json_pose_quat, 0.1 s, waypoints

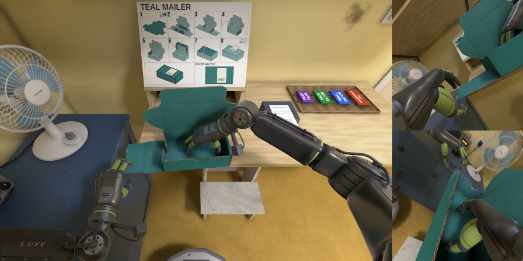R 466 -25 877, 9 1 -100, 8 100 1, 82, tips 15 -2 124, 24 95 125, 6 94 125, -10 40 65, -21 39 59. L 374 223 880, 73 -1 -68, -68 -8 -73, 45, tips 15 -17 125, 24 -77 125, 6 -77 125, -10 -40 66, -21 -39 60. Base. Head 0 49. Camera 98 1 1409, 66 0 -75, 0 -100 0
{"right": {"position": [0.466, -0.025, 0.877], "rotation": [0.045, 0.040, 0.998, 0.005], "gripper": 0.082, "thumb": [0.015, -0.002, 0.124], "index": [0.024, 0.095, 0.125], "middle": [0.006, 0.094, 0.125], "ring": [-0.010, 0.040, 0.065], "little": [-0.021, 0.039, 0.059]}, "left": {"position": [0.374, 0.223, 0.880], "rotation": [0.268, -0.673, 0.623, -0.295], "gripper": 0.045, "thumb": [0.015, -0.017, 0.125], "index": [0.024, -0.077, 0.125], "middle": [0.006, -0.077, 0.125], "ring": [-0.010, -0.040, 0.066], "little": [-0.021, -0.039, 0.060]}, "base": [0.000, 0.000, 0.000], "head": [0.002, 0.850]}

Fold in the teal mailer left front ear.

{"right": {"position": [0.465, -0.027, 0.866], "rotation": [0.043, 0.045, 0.998, 0.000], "gripper": 0.079, "thumb": [0.015, 0.000, 0.124], "middle": [0.006, 0.093, 0.125], "little": [-0.021, 0.039, 0.057]}, "left": {"position": [0.374, 0.226, 0.874], "rotation": [0.332, -0.659, 0.602, -0.305], "gripper": 0.046, "ring": [-0.010, -0.041, 0.066]}, "head": [0.011, 0.847]}
